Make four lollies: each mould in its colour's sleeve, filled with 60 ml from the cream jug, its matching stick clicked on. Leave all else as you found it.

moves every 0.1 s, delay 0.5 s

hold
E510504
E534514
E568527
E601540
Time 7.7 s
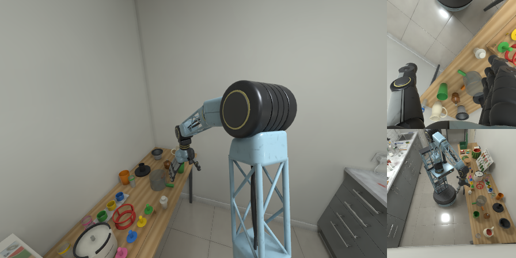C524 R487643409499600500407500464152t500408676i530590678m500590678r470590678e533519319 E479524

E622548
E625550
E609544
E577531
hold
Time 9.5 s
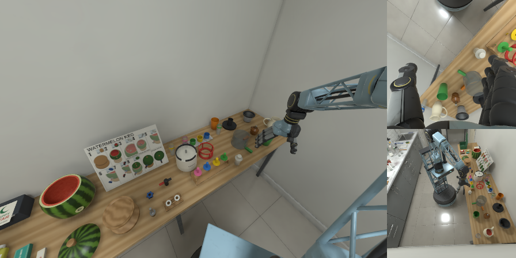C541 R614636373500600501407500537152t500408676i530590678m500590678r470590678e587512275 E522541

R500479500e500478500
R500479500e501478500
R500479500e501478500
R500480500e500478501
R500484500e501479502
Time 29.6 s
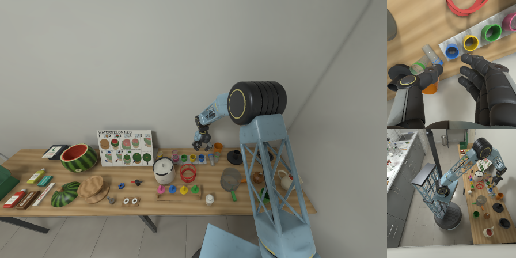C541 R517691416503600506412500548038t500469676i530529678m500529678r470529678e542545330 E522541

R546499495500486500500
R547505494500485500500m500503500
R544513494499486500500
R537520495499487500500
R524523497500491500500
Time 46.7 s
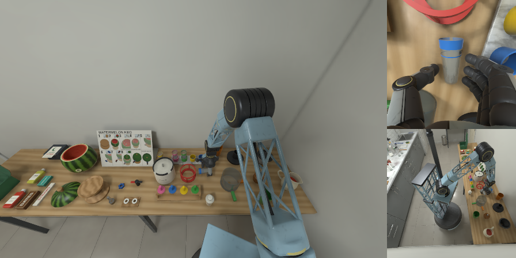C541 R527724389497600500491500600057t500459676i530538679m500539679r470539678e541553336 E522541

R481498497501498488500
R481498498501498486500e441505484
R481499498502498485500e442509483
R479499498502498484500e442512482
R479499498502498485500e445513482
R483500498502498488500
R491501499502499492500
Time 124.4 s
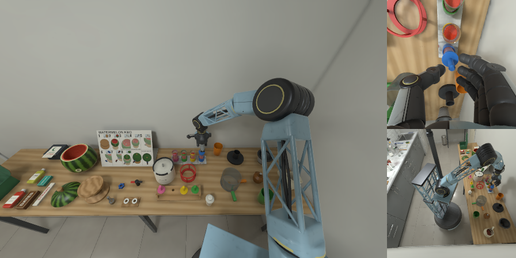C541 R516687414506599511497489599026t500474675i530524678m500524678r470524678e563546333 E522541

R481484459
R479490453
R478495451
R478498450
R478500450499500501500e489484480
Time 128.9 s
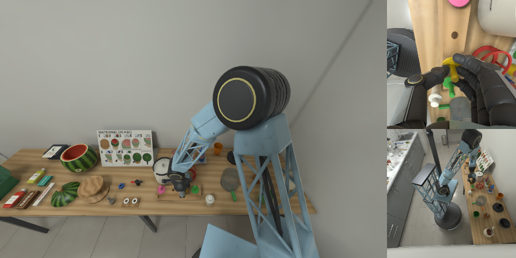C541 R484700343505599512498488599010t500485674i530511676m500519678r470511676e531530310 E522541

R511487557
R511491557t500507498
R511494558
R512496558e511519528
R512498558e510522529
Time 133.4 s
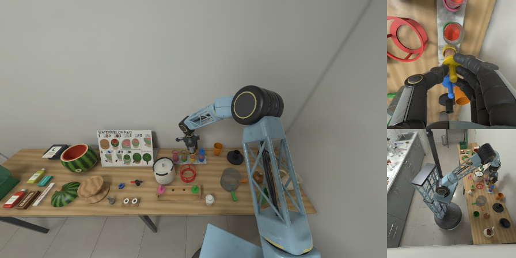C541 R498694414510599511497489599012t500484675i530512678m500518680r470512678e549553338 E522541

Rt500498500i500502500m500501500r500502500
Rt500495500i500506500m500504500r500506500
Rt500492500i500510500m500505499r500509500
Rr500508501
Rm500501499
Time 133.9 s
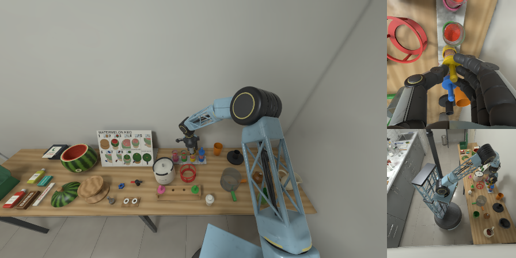C541 R498696414511599511497489599014t500483675i530513678m500520680r470513677e548554338 E522541

hold
Rr500502500
hold
R500499500t500500501r500501500
R500496500
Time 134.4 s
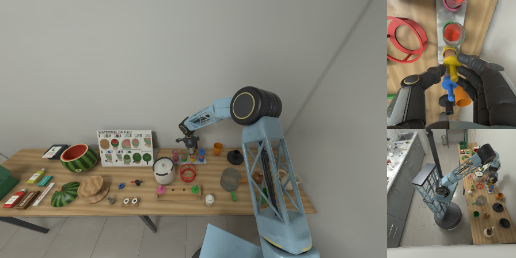C541 R498696414511599511497489599025t500476675i530522678m500525679r470521678e548554338 E522541

R500491500
R501485500
R501480499
R501482499
R500490500
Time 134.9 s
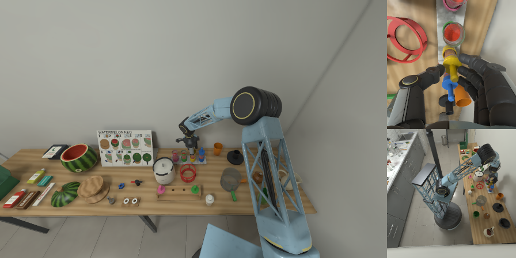C541 R498696414511599511497489599027t500474675i530524678m500525678r470524678e548554338 E522541

hold
hold
hold
R501488497t500499500i500501500e506494496
R501477492
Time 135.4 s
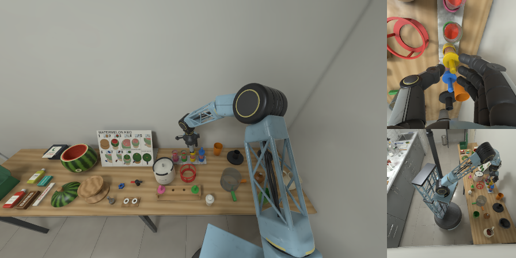C541 R498689414510599511497489599027t500474676i530524678m500525678r470524678e549550336 E522541

R502473476
R502480459500500501500
R503488448
R504493444500500501500
R504497443499500501500e505474470
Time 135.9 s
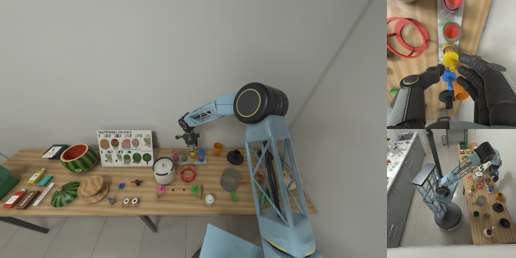C541 R498687413511599511497489599027t500474676i530524678m500525678r470524678e550549335 E522541

R504499443499500502500
R505502444
R504504443499500501500
R503506443499500501500
R504509445
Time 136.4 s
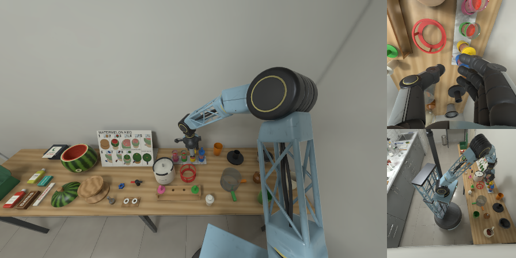C541 R499678394509599512497488599028t500473676i530525678m500525678r470524678e552535321 E522541

R504515447499500501500
R503521452499500501500e491495491
R502525466499500501500
R502524481
R500516492
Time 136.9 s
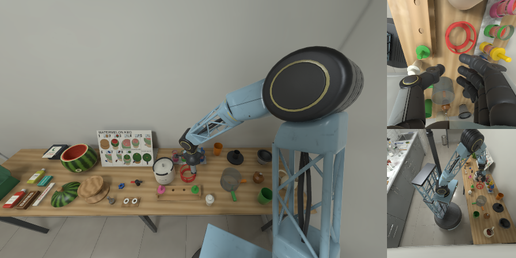C541 R501679365507599512497488599028t500473676i530525678m500525678r470524678e552523305 E522541

hold
hold
hold
hold
hold
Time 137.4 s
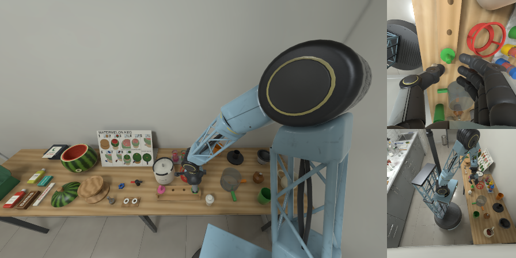C541 R502689345505599512497488599028t500473676i530525678m500525678r470524678e546521302 E522541

R500509500t500501500m500499500
R500518500t500505499i500499500m500498500r500498500
R500525500t500502500r500499500
R500525499t500503499r500499500
R500522499t500501500i500498500m500499500r500499500
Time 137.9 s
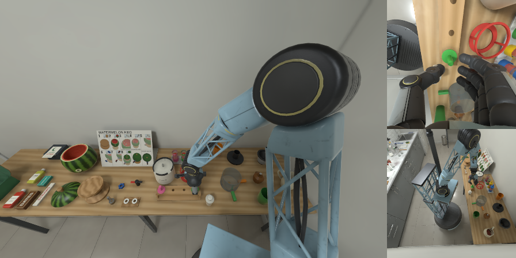C541 R502691344505599511497489599028t500473676i530525678m500525678r470524678e545522302 E522541

R499518500t500502500i500499500m500498500r500498500
R500512500t500505500i500496500m500495500r500495500
R501506499i500496500m500495500r500495500
Rt500505500i500496500m500494500r500495500
R500500500t500504500i500495500m500495500r500495500
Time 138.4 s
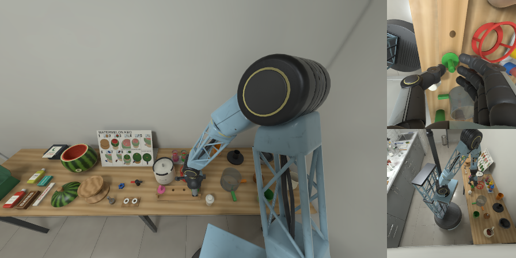C541 R502700344505599511497489599024t500476676i530524678m500523678r470523678e539527308 E522541

Rm500499500
Rt500501500i500501500m500498499r500500499
Rt500505498i500500499m500495498r500499499
Rt500509496i500498498m500493497r500497498
Rt500511495i500495498m500492497r500496498
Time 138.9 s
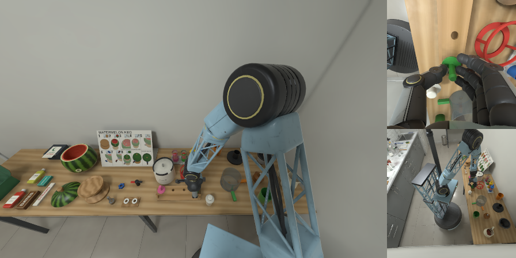C541 R502705344505599511497489599014t500481676i530519678m500518678r470518678e534530311 E522541

Rr500496499
R500498500t500508497m500490497
R500488500i500499500
R500476500e522487488
R501462500m500489496e531480478
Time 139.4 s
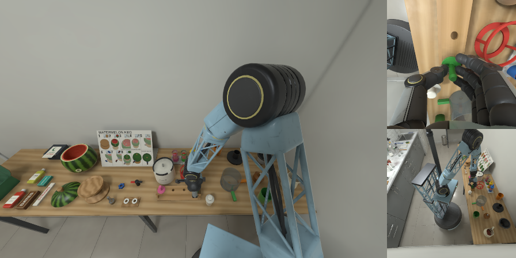C541 R502705344505599511497489599011t500483675i530516677m500517679r470514677e534530311 E522541

R500454502e533477472
R496453511e529481476
R493459523e523489486
R489469536e515499501
R486477544e509507513
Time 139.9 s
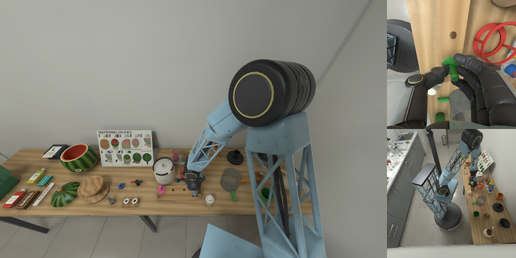C541 R502701344505599512497489599010t500485675i530513676m500518679r470510676e539527308 E522541

R484484549e505512522
R484489551e501516526
R484493552e499518527
R484495551e497520528
R484497551e496522528
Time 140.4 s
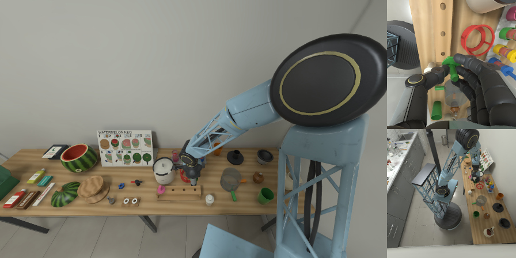C541 R500680352505599512497488599010t500485675i530513676m500518679r470510676e551520299 E522541

R484497551e494523529
R484499551e493524529
R484500551e491526528
R485504550e490529528
R486507547e489530527
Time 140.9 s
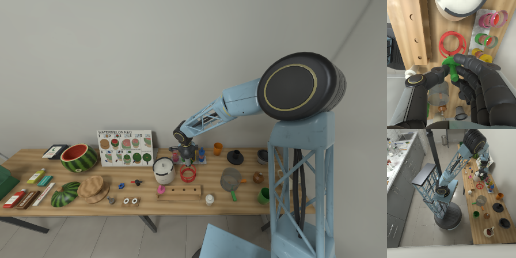C541 R492674378505599511497490599010t500485675i530513676m500518679r470510676e552528313 E522541

R489512535e490525522
R493515522e492519515
R497511510e496510507
Rm500488496e499502502
hold
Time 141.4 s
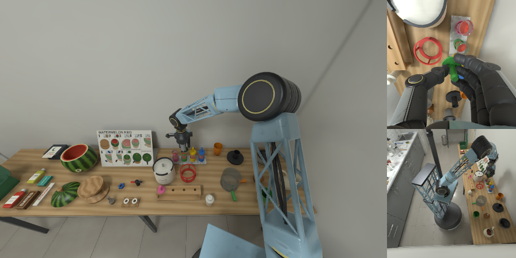C541 R483673404505599510497490599010t500485675i530513676m500518679r470510676e548542328 E522541

R500499499501500500500
hold
R500501499
R500511498501500499500
R500522498502500498500
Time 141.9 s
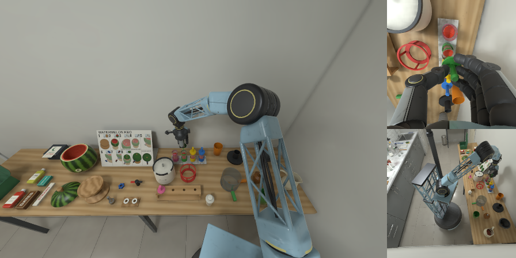C541 R480679414505599511497489599010t500485675i530513676m500518679r470510676e545551335 E522541

R499530497502500498500
R499531497502500498500
R500525498
R500518499501500499500
R500514499
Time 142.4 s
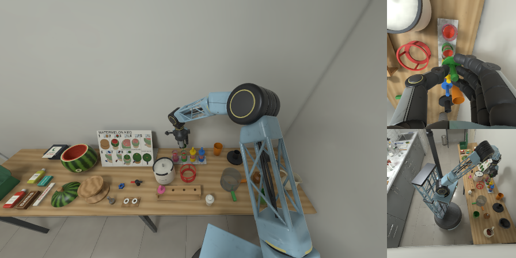C541 R480680414506599512497488599010t500485675i530513676m500518679r470510676e544551335 E522541

R500513499e499508505
R500512500
R501512500t500506498m500487495
R501512500
Rt500507497m500489497
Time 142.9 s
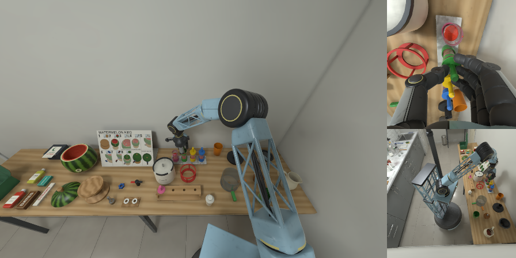C541 R480694413509599514497486599010t500485675i530513676m500518679r470510676e538556338 E522541

R501506500
R501500500
R500494500
R500490500
R500490500
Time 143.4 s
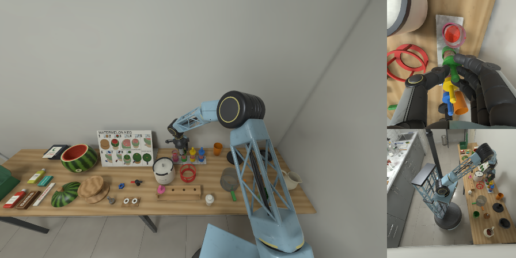C541 R479697414508599515497485599010t500487674i530513676m500519679r470510676e538558340 E522541

hold
hold
hold
hold
R500503500
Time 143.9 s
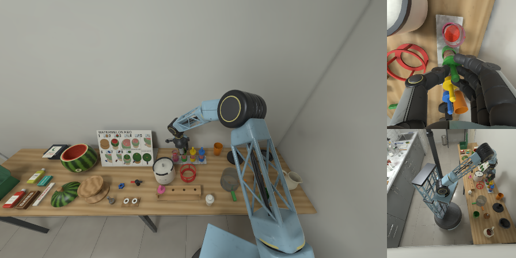C541 R480695413509599515497486599010t500487673i530513676m500519679r470510676e538556338 E522541

R500506500t500506498m500492498
Rt500502499m500497499
R500501499t500499500m500500499
Ri500501500m500501500r500501500
Rt500499500i500502500r500502500
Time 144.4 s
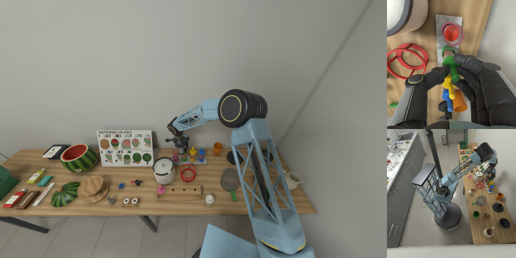C541 R480694413509599515497486599010t500487674i530513676m500519679r470510676e538556338 E522541

Rt500499500m500501500
Rt500497499i500504500m500503499r500504500
Rt500492500i500508501m500505499r500509501
Rt500492501m500503499r500510501
Rt500493502i500506502r500508502
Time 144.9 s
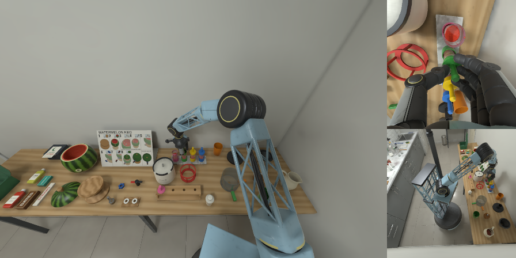C541 R479696413509599515497485599013t500485674i530513676m500521679r470510676e538557339 E522541

Rt500495501m500499499r500505501
R501499500t500497501i500502501m500499500
R501497500t500498501
R500493500i500501500
R500489500
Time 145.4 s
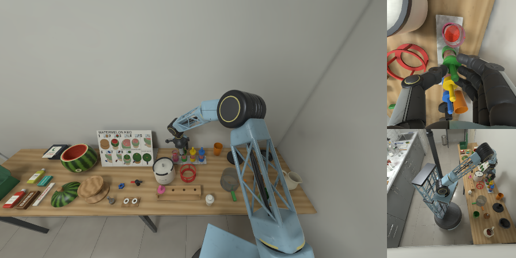C541 R480696413509599515497485599023t500479674i530520677m500525679r470519677e538556339 E522541

R500483500
R500480500
R500485500
hold
hold
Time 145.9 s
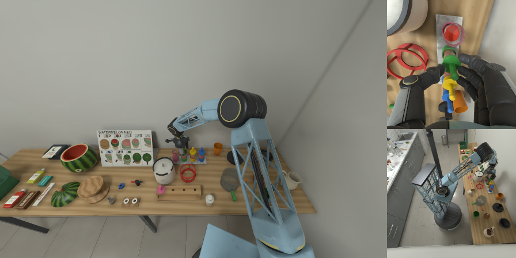C541 R480694413509599515497486599027t500474676i530523678m500524678r470524678e538556338 E522541

hold
R499489498t500499500i500501500r500501500
R497478493e505489492
R491474480
R486480467500499500500
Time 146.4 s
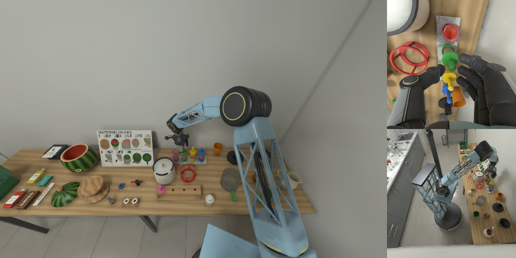C541 R480687413509599515497485599027t500474676i530524678m500524678r470524678e539552336 E522541

R480487457499498500500
R478492453499498501500
R478496451499498501500
R478499451499498501500e492486484
R477500451498498501500
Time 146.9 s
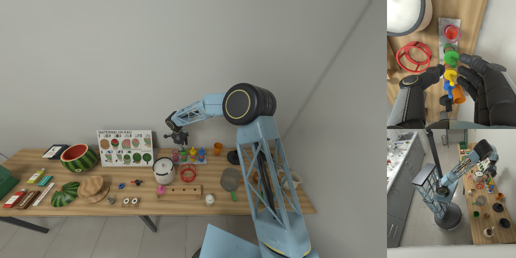C541 R478681410509599515497485599028t500473676i530525678m500524678r470525678e540548332 E522541

R478502452
R478503451499498501500
R477504451499498501500
R478506452499498501500
R479510453498498501500e485498491
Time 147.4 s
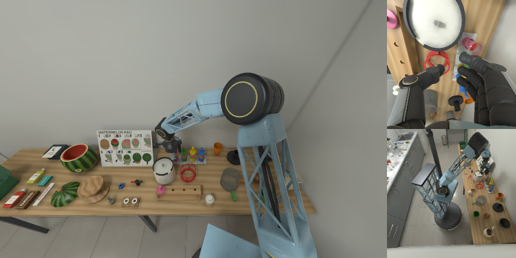C541 R467677386507599515494486599028t500473676i530525678m500524678r470525678e536538322 E522541

R479516455e483502495
R482522460499499500500e480505497
R487524472
R493522484499499500500
R498514494
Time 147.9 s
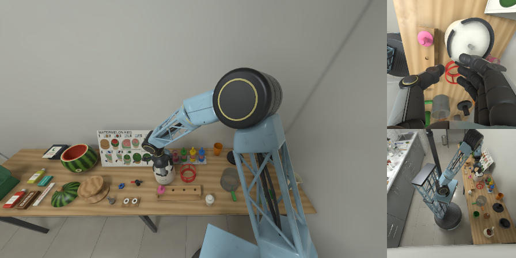C541 R456679362505599513491487599028t500473676i530525678m500524678r470525678e528533313 E522541

hold
hold
hold
R500509500t500502500i500498500m500498500r500499500
R500518499i500499500r500500501
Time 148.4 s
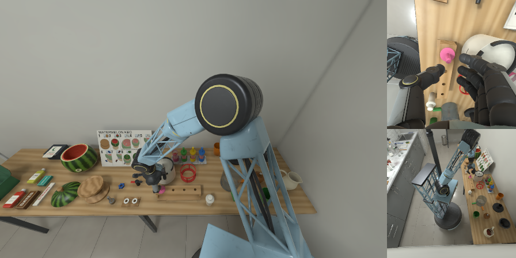C541 R448689345505599512489488599028t500473676i530525678m500524678r470525678e519536312 E522541

R500525498t500505499i500497500m500497499r500498500
R500525499t500502500i500498500m500499500r500498500
R500523499t500503499m500498499
R500519499t500501500i500499500m500499500r500498500
R500512499t500504500i500495500m500495500r500495500
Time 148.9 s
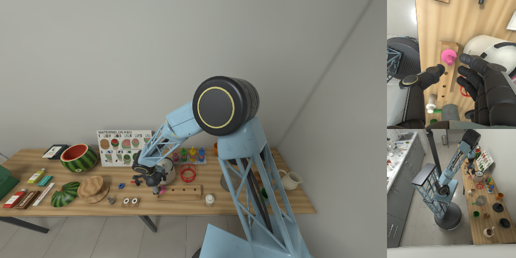C541 R448692344505599512489489599027t500473676i530524678m500524678r470525678e518537313 E522541

R500506499r500495500
Rt500504500i500495500m500495500r500495500
Rt500504500i500496500m500496500r500495500
Rt500501500i500499500m500499500r500499500
Rt500504498i500498499m500498499r500499499
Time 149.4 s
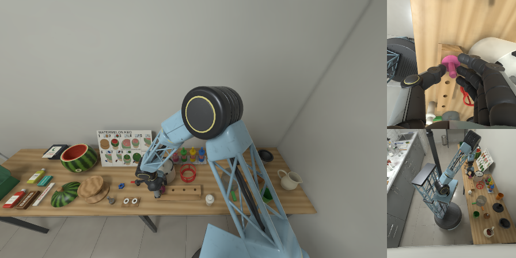C541 R448704343505599512489489599021t500477675i530522678m500521678r470522678e512543316 E522541

Rt500508496i500497498m500495497r500497498
Rt500509496i500496498m500494497r500496498
Ri500496499m500493498r500496499
Rt500507498m500492498
R500497500i500499500
